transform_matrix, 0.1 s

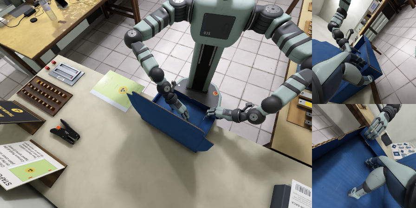R 508 -70 813, 3 1 -100, 35 94 2, 81, tips 13 -8 103, 17 89 104, 3 90 105, -10 90 102. L 481 106 835, -2 -28 -96, 11 95 -28, 35, tips 11 -19 104, 17 -66 105, 3 -69 105, -11 -66 102. Base. Camera 887 -30 1606, -44 -21 -87, -31 95 -6
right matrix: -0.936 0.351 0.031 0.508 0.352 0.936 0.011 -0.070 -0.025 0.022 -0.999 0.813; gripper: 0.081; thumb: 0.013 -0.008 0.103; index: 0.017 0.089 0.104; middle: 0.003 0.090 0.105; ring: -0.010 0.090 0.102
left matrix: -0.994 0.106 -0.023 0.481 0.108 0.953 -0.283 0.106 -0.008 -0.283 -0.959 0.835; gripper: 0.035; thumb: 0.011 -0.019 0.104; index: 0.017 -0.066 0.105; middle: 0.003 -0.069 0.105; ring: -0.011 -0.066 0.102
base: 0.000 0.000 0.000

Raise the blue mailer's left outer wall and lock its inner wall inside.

right matrix: -0.935 0.354 -0.011 0.502 0.354 0.934 -0.042 -0.077 -0.004 -0.043 -0.999 0.792; gripper: 0.070; thumb: 0.014 -0.006 0.103; middle: 0.004 0.072 0.108
left matrix: -0.994 0.104 -0.030 0.482 0.108 0.954 -0.280 0.106 -0.001 -0.282 -0.959 0.830; gripper: 0.021; thumb: 0.012 -0.022 0.103; index: 0.017 -0.063 0.105; middle: 0.003 -0.066 0.105; ring: -0.011 -0.065 0.102
